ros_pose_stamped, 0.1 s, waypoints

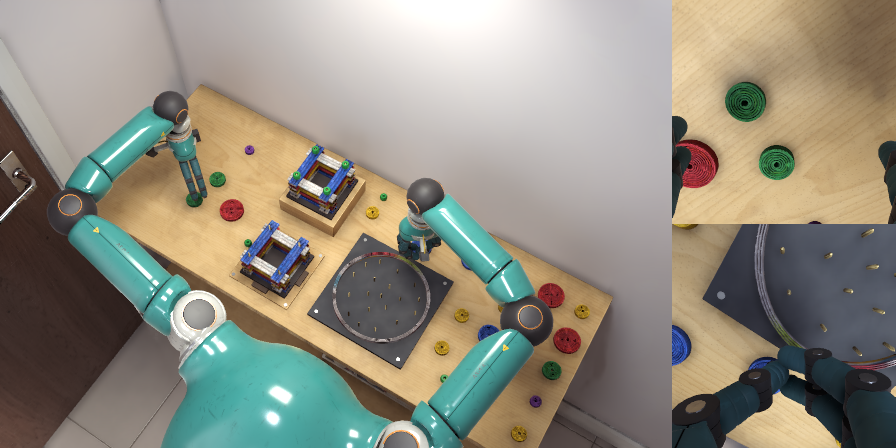R 517 -22 95, 1 0 -100, -62 79 -1, 0, tips 0 -5 145, 12 4 146, -12 4 147. L 426 541 78, -1 1 -100, 59 81 0, 126, tips 0 75 146, 12 -74 147, -12 -74 147. Base. Camera -199 -310 1612, 39 27 -88, 54 -84 -2
right_pose: {position: {x: 0.5173, y: -0.0218, z: 0.0947}, orientation: {x: -0.328, y: 0.945, z: -0.001, w: 0.004}}
right_gripper: {position: 0.0000}
right_thumb: {thumb_x: 0.0000, thumb_y: -0.0053, thumb_z: 0.1452}
right_index: {index_x: 0.0115, index_y: 0.0040, index_z: 0.1464}
right_middle: {middle_x: -0.0115, middle_y: 0.0039, middle_z: 0.1466}
left_pose: {position: {x: 0.4263, y: 0.5406, z: 0.0777}, orientation: {x: -0.312, y: -0.950, z: -0.003, w: 0.005}}
left_gripper: {position: 0.1261}
left_thumb: {thumb_x: 0.0000, thumb_y: 0.0755, thumb_z: 0.1456}
left_index: {index_x: 0.0115, index_y: -0.0738, index_z: 0.1467}
left_middle: {middle_x: -0.0115, middle_y: -0.0737, middle_z: 0.1471}
base: {forward: 0.0000, left: 0.0000, turn_left: 0.000}

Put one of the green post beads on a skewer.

right_pose: {position: {x: 0.5281, y: -0.0386, z: 0.0947}, orientation: {x: -0.331, y: 0.943, z: 0.000, w: 0.001}}
right_thumb: {thumb_x: 0.0000, thumb_y: -0.0113, thumb_z: 0.1452}
right_index: {index_x: 0.0115, index_y: 0.0100, index_z: 0.1464}
right_middle: {middle_x: -0.0115, middle_y: 0.0099, middle_z: 0.1466}
left_pose: {position: {x: 0.4273, y: 0.5408, z: 0.0775}, orientation: {x: -0.318, y: -0.948, z: -0.001, w: 0.006}}
left_index: {index_x: 0.0115, index_y: -0.0748, index_z: 0.1462}
left_middle: {middle_x: -0.0115, middle_y: -0.0737, middle_z: 0.1472}
base: {forward: 0.0000, left: -0.0007, turn_left: 0.000}
